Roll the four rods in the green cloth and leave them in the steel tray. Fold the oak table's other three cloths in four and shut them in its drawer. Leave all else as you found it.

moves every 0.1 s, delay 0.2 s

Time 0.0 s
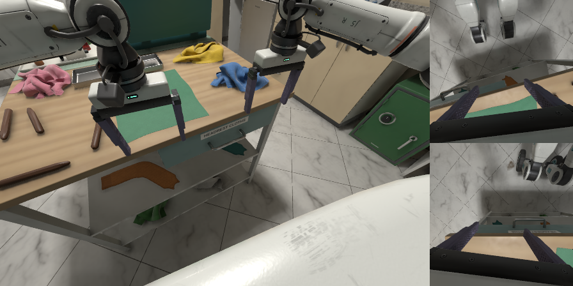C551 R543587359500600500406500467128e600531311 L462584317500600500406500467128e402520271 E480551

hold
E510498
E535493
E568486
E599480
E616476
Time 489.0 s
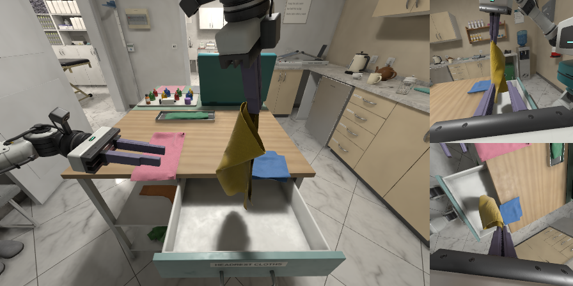C534 R523537336526593524546466582003e565486276 L467566332598518499499500400035e371550263 E500534

hold
hold
R500500500501504502500 L501500500
R499500500502507503500 L502500500
R499500500502509504500 L503500500
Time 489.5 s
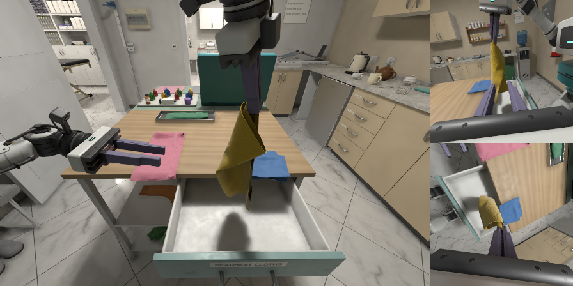C534 R523537336525594524549466580003e566486276 L467566332598518499499500400035e371550263 E500534

R499500499503511505500 L503500501
R499499499503512506500 L502500501
R499499499503513507500 L502499501
R499500500503514507500 L503499501
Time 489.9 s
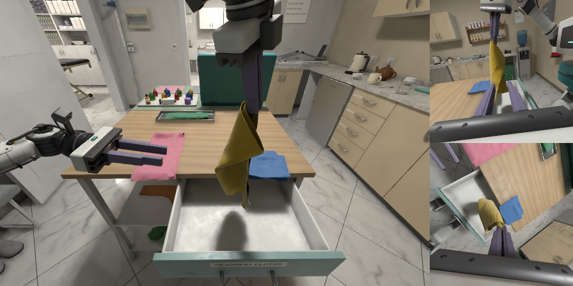C534 R522537336522594525563467570003e567486275 L468566332598518499499500400035e371550264 E500534

R499500500503515507500 L504500500
R498500499502515507500 L504500500
R498499499502516508500 L504500501500500501500
R499499500503517508500e504496495 L504499501
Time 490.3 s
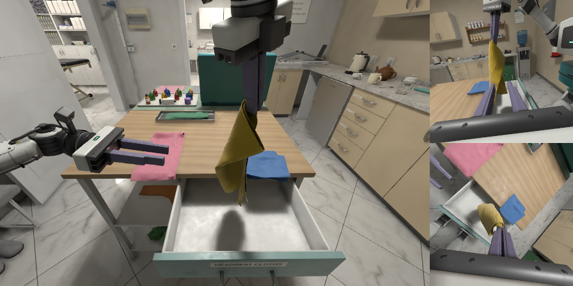C534 R522537336518595524580472552003e569485275 L469566332598518499499500400035e371550265 E500534

R499500499503517508500 L504499500
R499500499502516508500 L503500500
R499499499501516508500 L503500501
R499499499501517508500 L504500501
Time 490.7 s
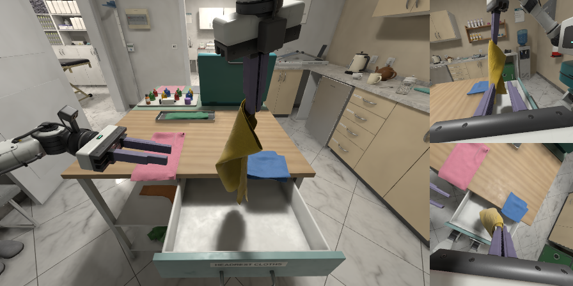C534 R521537336512596524594481529003e571484273 L471566332598519499499500400035e372550266 E500534

R498500500501517507500 L504499501
R498500500501517507500 L504499501
R499499499501517508500 L503500501e501494503
R499499499501517508500 L504500500500500501500e501496502
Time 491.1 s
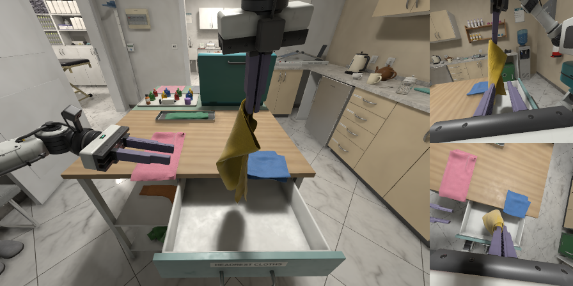C534 R521537336507597523600492503003e572484272 L473565333598519499499500400035e373550266 E500534

R499500499500517508500 L504499500e501499502
R498500499500517507500 L503500501
R498500500500517507500e502497495 L504500501
R499499500500517507500 L504499501
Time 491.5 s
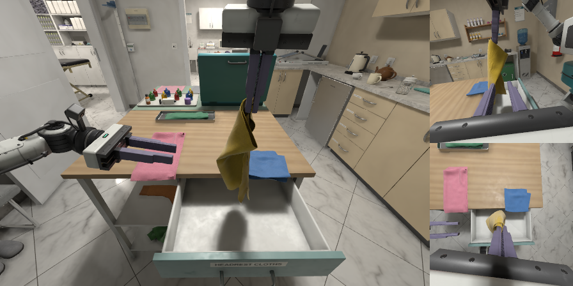C534 R520536335501597523597504476003e574483270 L474565333598520499499500400035e373548267 E500534

R499499499499517508500 L504500500
R499500499499517508500 L503500501
R499499499499517507500 L504500501
R498499499499516507500 L504499501500500501500
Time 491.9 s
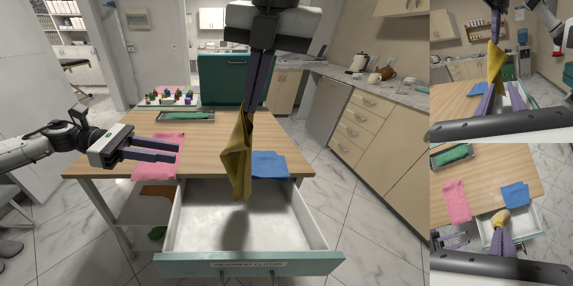C534 R519536335496597522586515452003e576482268 L476565333598520499499500400035e374548268 E500534

R498500500498516507500 L503499500
R499500499498517507500 L503500500
R499499499498516507500 L504500501
R499499499498515507500 L504500501
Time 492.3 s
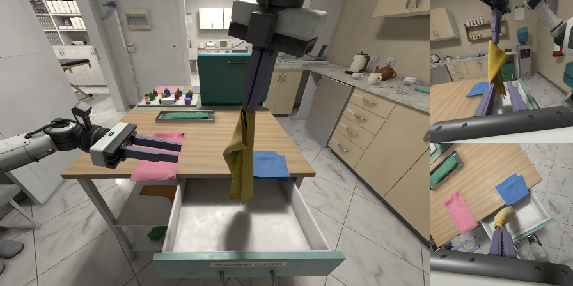C534 R519536335491597522569522431003e577481267 L478565334598521499499500400035e374548269 E500534

R499500500498515506500 L503500501
R499500500498514506500 L503500501
R499499499498512505500 L503499500
R500499499498511505500e505503502 L502499500
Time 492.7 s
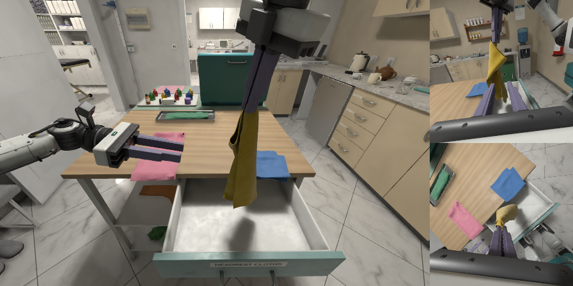C534 R518536334487597522549525417003e579481266 L479565334598521499499500400035e375548270 E500534

R499500500498510504500 L502500501
R499501500498509504500 L502500501
R499500500498508503500 L501500500500500501500
hold
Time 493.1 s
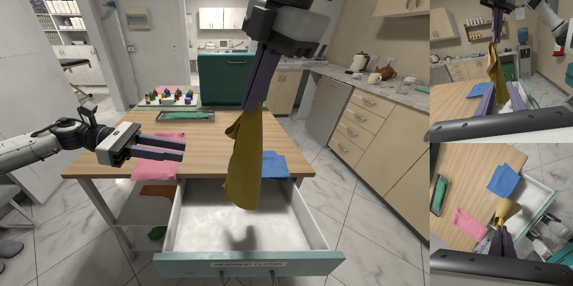C534 R518536334483596521534526409003e580482266 L480565334598521499499500400035e375548271 E500534

R500499500500501501500
L500500500
hold
hold
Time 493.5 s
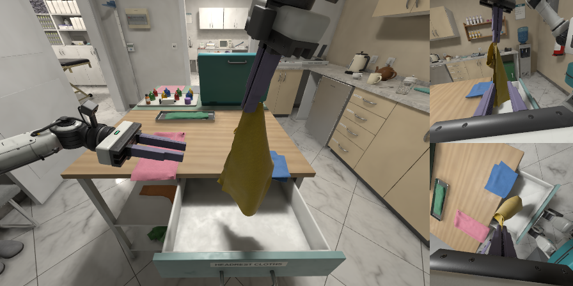C534 R518536334482596521530525408003e581482266 L480565334598522499499500400035e375548271 E500534

hold
hold
hold
hold
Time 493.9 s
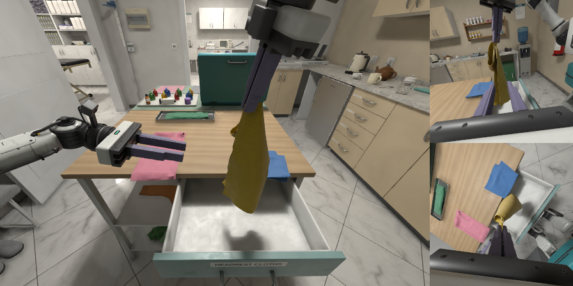C534 R518536334482596521530525408003e581482266 L480564334598521499499500400035e375548271 E500534

hold
hold
hold
hold
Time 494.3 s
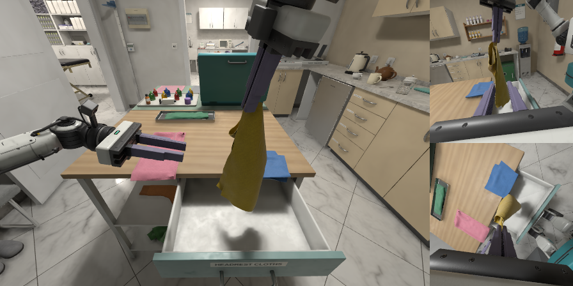C534 R518536334482596521530525408003e581482266 L480564334598521499499500400035e375548271 E500534

hold
hold
hold
hold
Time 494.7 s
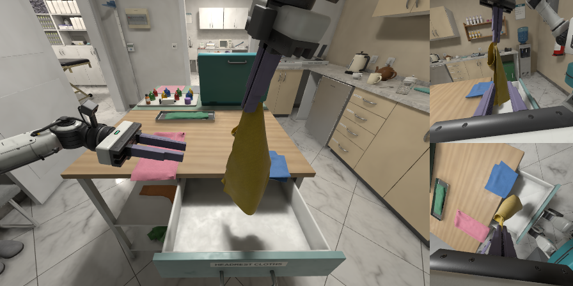C534 R518536334482596521530525408003e581482266 L480564334598521499499500400035e375548271 E500534

hold
hold
hold
hold
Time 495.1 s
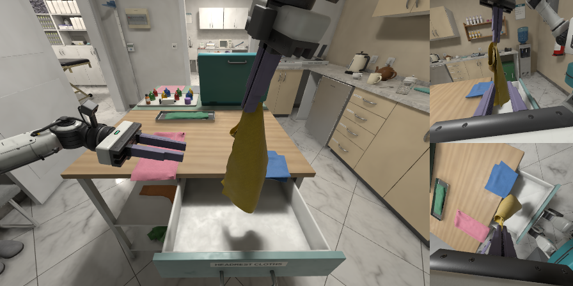C534 R518536334482596521530525408003e581482266 L480564334598521499499500400035e375548271 E500534

hold
hold
hold
hold
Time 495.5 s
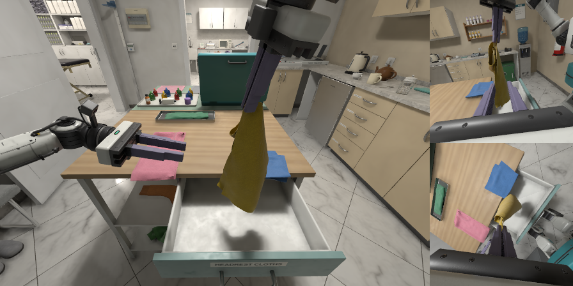C534 R518536334482596521530525408003e581482266 L480564334598521499499500400035e375548271 E500534

hold
hold
hold
hold
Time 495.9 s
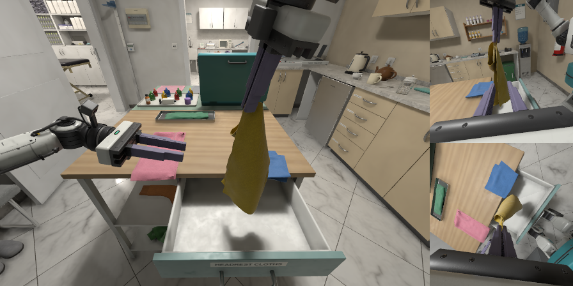C534 R518536334482596521530525408003e581482266 L480564334598521499499500400035e375548271 E500534

hold
hold
hold
hold
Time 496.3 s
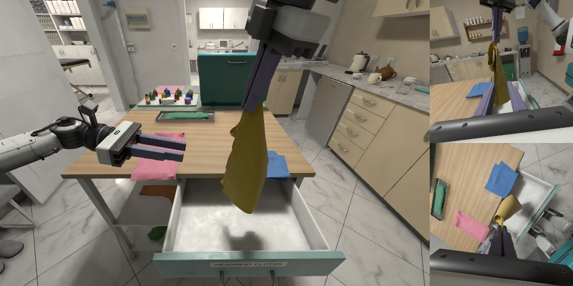C534 R518536334482596521530525408003e581482266 L480564334598521499499500400035e375548271 E500534

hold
hold
hold
R500502499497502497500 L503500502
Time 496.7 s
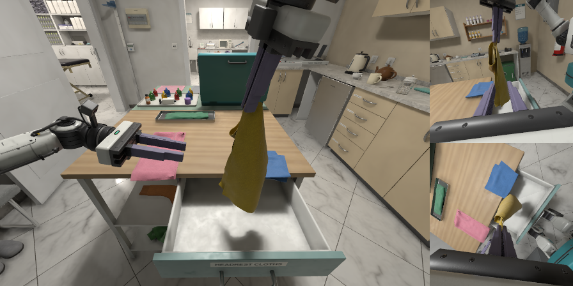C534 R518536334482596521530525408003e581482266 L480564334598521499499500400035e375548271 E500534

R500503498494503494500 L506499504500500499500
R501505499491503492500 L507499505
R502506499489503490500 L509499506500500499500
R502506498489504489500 L510499507
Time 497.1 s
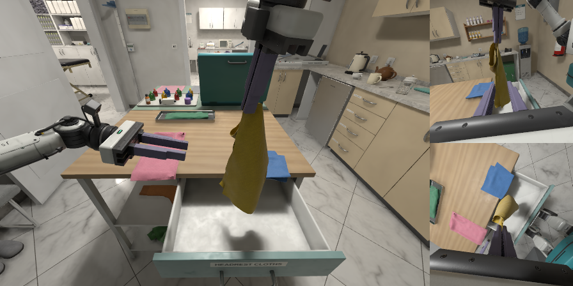C534 R518537334490599513528515405003e574482269 L483564335598521499499500400035e377548273 E500534

R501506498488504489500 L510499507500500499500
R501506498488503489500 L510499507
R501506498488502488500 L511499507500500499500
R501506497489501489500 L510499507
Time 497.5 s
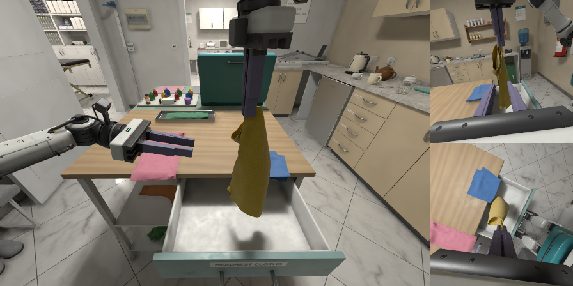C534 R519539333506600495524493403003e559487278 L487564338598519499499500400035e380549276 E500534

R501506497491501490500e460515507 L508499506500500499500
R501504498494501493500e465507498 L507499505
R500500499497500497500e476502495 L506499503
hold
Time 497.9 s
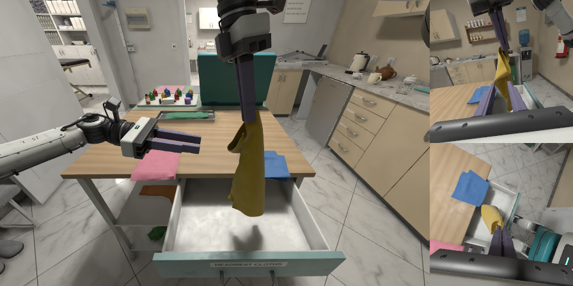C534 R519542332520596480520476405003e542494281 L491563341598518499499500400035e383550280 E500534

R500500500
hold
R500500500500500499500
hold
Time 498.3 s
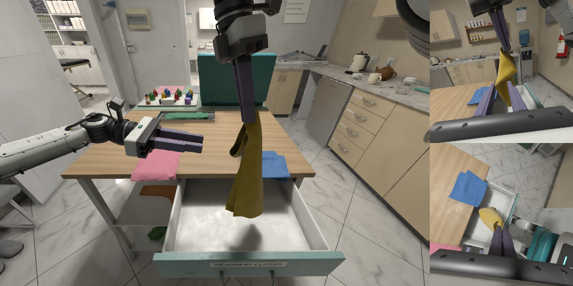C534 R519542332521596479520475405003e539494281 L492563342598518499499500400035e383550280 E500534

hold
hold
hold
hold
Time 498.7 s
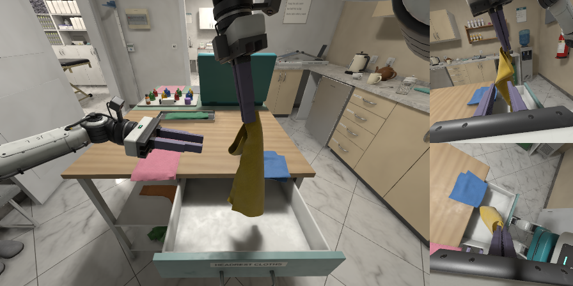C534 R519542332521596480520475405003e539494281 L492563341598518499499500400035e383550280 E500534

hold
hold
hold
hold
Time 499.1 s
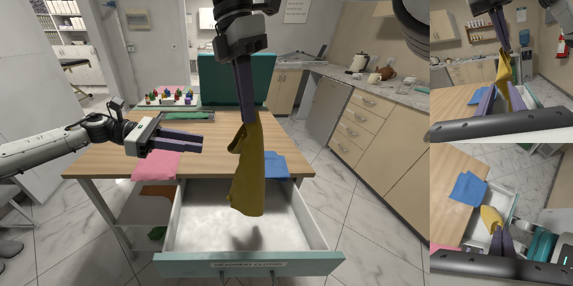C534 R519542332521596480520475405003e539494281 L492563341598518499499500400035e383550280 E500534

hold
hold
hold
hold
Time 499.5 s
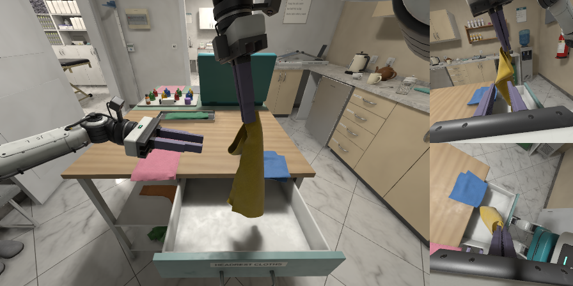C534 R519542332521596480520475405003e539494281 L492563341598518499499500400035e383550280 E500534

hold
hold
hold
hold
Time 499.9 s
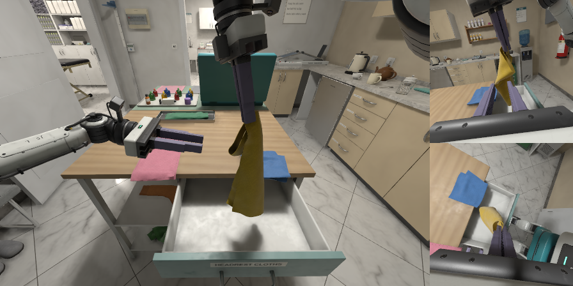C534 R519542332521596480520475405003e539494281 L492563341598518499499500400035e383550280 E500534

hold
hold
hold
hold
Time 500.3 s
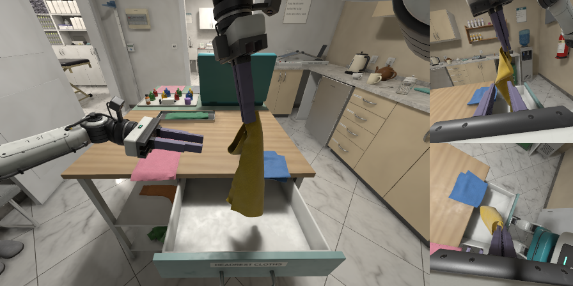C534 R519542332521596480520475405003e539494281 L492563341598518499499500400035e383550280 E500534

hold
hold
hold
hold
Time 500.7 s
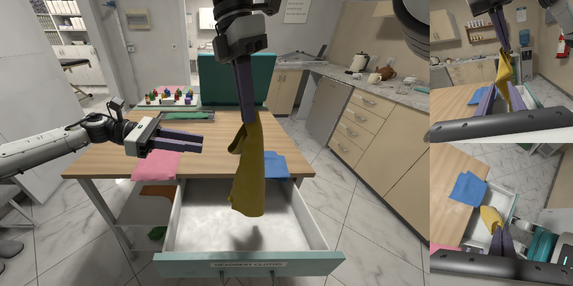C534 R519542332521596480520475405003e539494281 L492563341598518499499500400035e383550280 E500534

hold
hold
hold
hold
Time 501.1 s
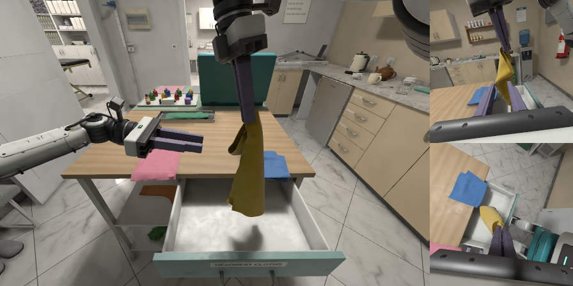C534 R519542332521596480520475405003e539494281 L492563341598518499499500400035e383550280 E500534

hold
hold
L503499496500496499500
L507499491500491499500
L509499487500487500500
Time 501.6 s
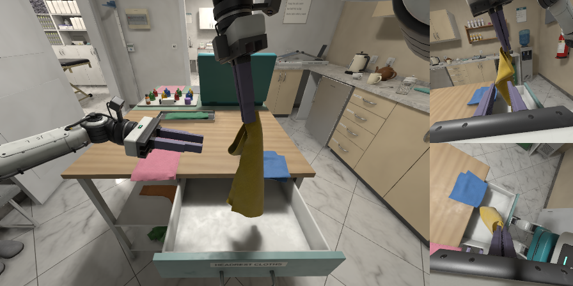C534 R519542332521596479520475405003e539494281 L492563341598518501501500400035e382550279 E500534

L510498485500485501497
L511497483500484501500
L511498483500483500500
L513497484500484499500
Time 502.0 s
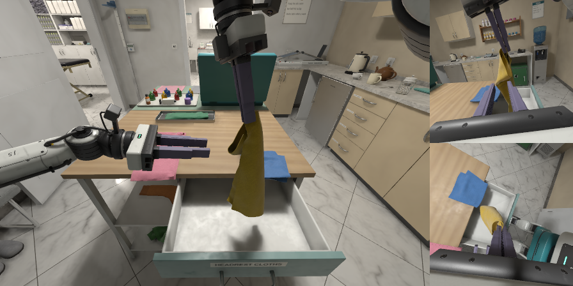C534 R519542332521596479520475405003e539494281 L497563334596519523523500403035e375546270 E500534

L513496486500485499500
L512497490500487500500
L511499495500490500500
L511501500500494501500
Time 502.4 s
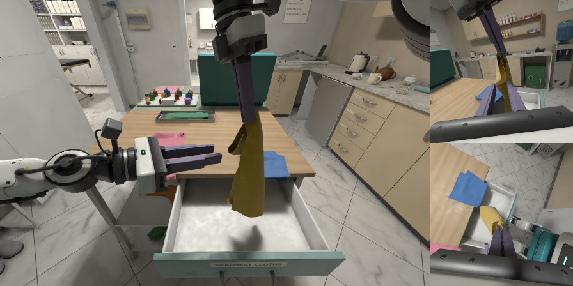C534 R519542332521596479520475405003e539494281 L502561328588517544545500411032e376530270 E500534

L512502503
L514502507500500500500
L514503509
L514503509
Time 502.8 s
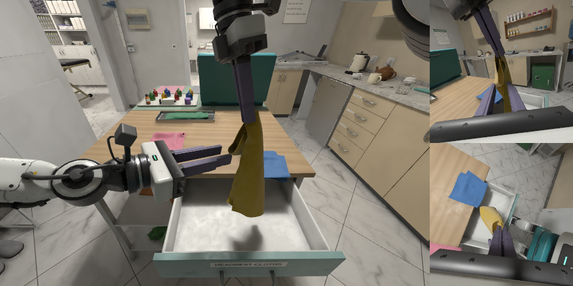C534 R519542332521596480520475405003e539494281 L508562329586518549550500413032e382524276 E500534

L513503509
L510503508
L508502506
L505501503
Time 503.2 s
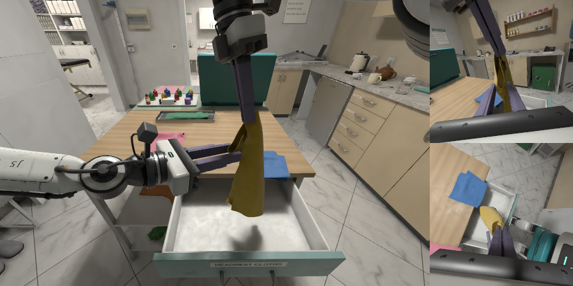C534 R519542332521596480520475405003e539494281 L513563333586518548549500413032e388525282 E500534

hold
hold
hold
hold
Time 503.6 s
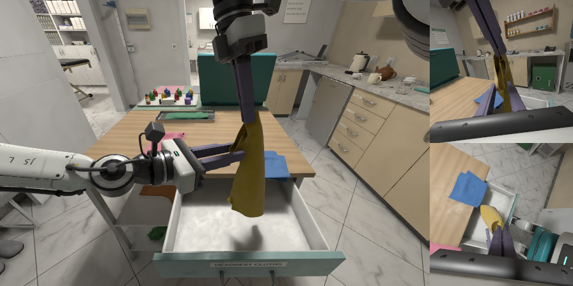C534 R519542332521596480520475405003e539494281 L515564333586518549549500413032e389525283 E500534

hold
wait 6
L500500501500500500468
hold
L500500500
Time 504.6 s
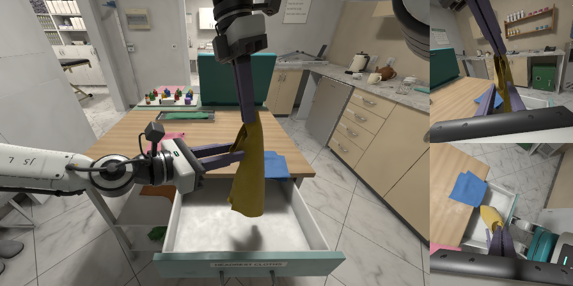C534 R519542332521596480520475405003e539494281 L515563333586518549549500413032e389525283 E500534

hold
hold
hold
hold
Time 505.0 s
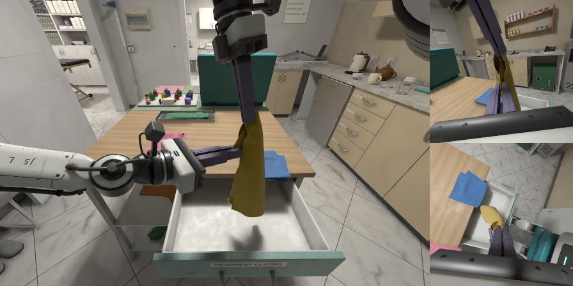C534 R519542332521596480520475405003e539494281 L515563333586518549549500413003e389525283 E500534

hold
hold
hold
hold
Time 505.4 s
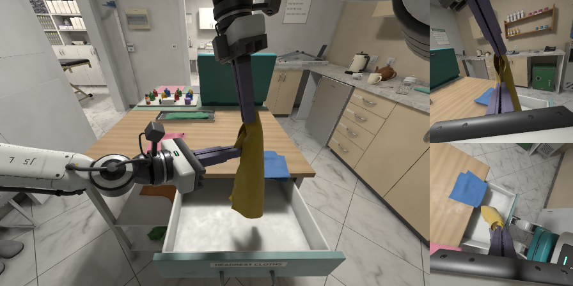C534 R519542332521596480520475405003e539494281 L515563333586518548549500413003e389525283 E500534

hold
hold
hold
R502500500500496502500 L499499500500500501500
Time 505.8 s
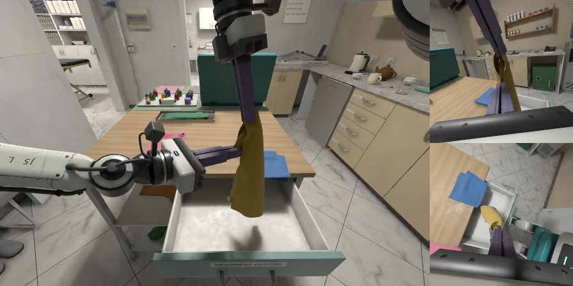C534 R519542332521596480520475405003e539494281 L515563334586518549549500413003e389525283 E500534

R504501500500492504500e517492496 L499499500500501502500
R505500499501491506500e523490499 L500499499500501503500
R505500500501490506500e525492498 L499498500500501503500
R505500500501488507500e525493499 L498498500500501503500
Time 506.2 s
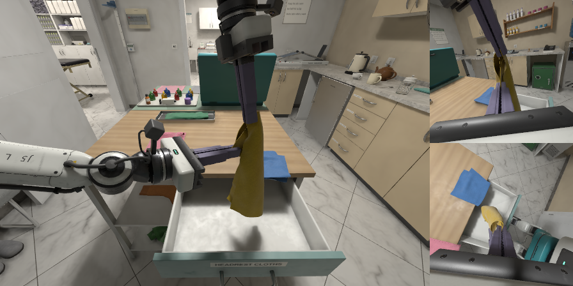C534 R520542331518597482530477407003e545491280 L514563333586520548549501413003e389522282 E500534

R505501500501487507500e527494499 L498498500500501503500
R506501500501486507500e526494497 L499498499500502504500
R507500500502485507500e525494495 L498498500501502505500
R506500500502485507500 L498498500501502505500
